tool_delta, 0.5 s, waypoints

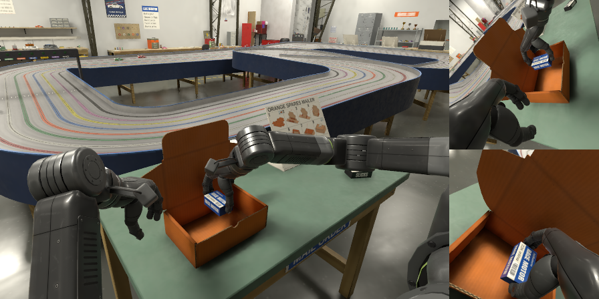R -11 426 599, 0 100 0, -62 0 78, 64, tips 15 8 124, 24 87 126, 6 87 125, -10 42 56, -22 42 51. L -155 365 435, 4 99 13, -29 14 -95, 36, tips 15 -21 125, 24 -72 126, 7 -72 125, -10 -40 66, -22 -39 60. Base. Camera 534, 0 42 91, 100 -1 0

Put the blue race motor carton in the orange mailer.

R499499578501500500485t501519499i499491500m500490499r500499500l501499500 L500500500500500500501t500500500i500500500m500500500r500500500l500499500 B500500500
